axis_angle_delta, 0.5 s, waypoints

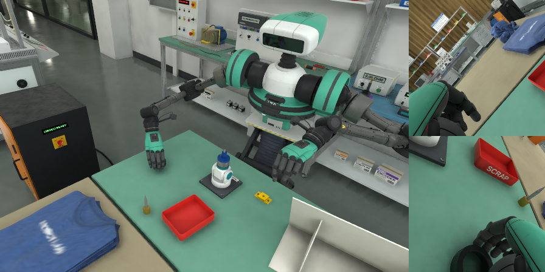R 497 -318 18, 0 1 -100, 57 82 1, 64, tips 15 7 125, 21 86 126, 4 85 125, -12 86 122, -27 87 109. L 491 209 227, 40 -1 -92, -85 36 -38, 19, tips 15 -23 124, 15 -71 125, 6 -43 74, -10 -40 66, -22 -40 59. Base. Camera 1130 367 763, -68 -48 -55, -60 80 5

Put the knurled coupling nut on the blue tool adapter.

right gripper: 5.3; thumb: 0.0 0.4 0.0; index: 0.0 -0.9 0.0; middle: 0.0 -0.2 0.0; ring: 0.0 -1.0 0.0; little: 0.0 -1.1 0.0
left gripper: 1.9; thumb: 0.0 0.0 0.0; index: 0.0 0.0 0.0; middle: 0.0 0.0 0.0; ring: 0.0 0.0 -0.1; little: 0.0 0.0 -0.1
base: 0.0 0.0 0.0
